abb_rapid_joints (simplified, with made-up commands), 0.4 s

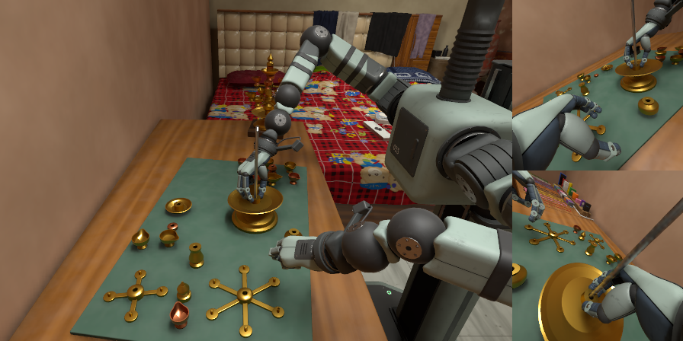R joints 124 22 48 111 19 6 -25, 491 14 80, -12 28 -95, 87 49 4, 17, tips 13 24 104, 20 54 106, 5 53 105, -8 36 47. L joints 146 88 36 128 44 -8 -51, 409 237 87, -12 -49 -87, -97 26 -1, 56, tips 13 -5 105, 20 -74 105, 5 -74 105, -8 -34 56. Torso joints 618. Base. Camera 508 693 547, -2 -87 -50, -100 1 2
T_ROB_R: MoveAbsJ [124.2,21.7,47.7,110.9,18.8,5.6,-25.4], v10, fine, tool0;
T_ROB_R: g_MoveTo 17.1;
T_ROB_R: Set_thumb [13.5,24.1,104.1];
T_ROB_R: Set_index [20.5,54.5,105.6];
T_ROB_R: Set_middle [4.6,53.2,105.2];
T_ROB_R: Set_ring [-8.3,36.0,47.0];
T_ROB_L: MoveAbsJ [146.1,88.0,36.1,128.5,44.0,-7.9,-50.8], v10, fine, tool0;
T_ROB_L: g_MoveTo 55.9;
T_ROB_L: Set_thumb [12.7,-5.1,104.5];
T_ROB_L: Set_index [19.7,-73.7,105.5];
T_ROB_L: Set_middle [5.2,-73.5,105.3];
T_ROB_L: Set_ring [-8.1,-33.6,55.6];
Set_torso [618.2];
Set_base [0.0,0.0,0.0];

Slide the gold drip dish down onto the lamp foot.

T_ROB_R: MoveAbsJ [123.7,21.5,47.5,110.6,18.5,5.8,-25.6], v20, fine, tool0;
T_ROB_R: g_MoveTo 21.1;
T_ROB_R: Set_thumb [13.9,22.6,104.4];
T_ROB_R: Set_index [21.3,55.6,105.6];
T_ROB_R: Set_middle [4.6,54.7,105.1];
T_ROB_L: MoveAbsJ [146.0,87.9,36.1,128.4,43.9,-8.0,-50.8], v10, fine, tool0;
T_ROB_L: g_MoveTo 55.8;
T_ROB_L: Set_thumb [12.9,-5.5,104.5];
T_ROB_L: Set_index [19.6,-74.2,105.5];
T_ROB_L: Set_middle [5.2,-73.7,105.3];
T_ROB_L: Set_ring [-8.1,-33.6,54.9];
Set_base [-0.1,0.0,0.0];
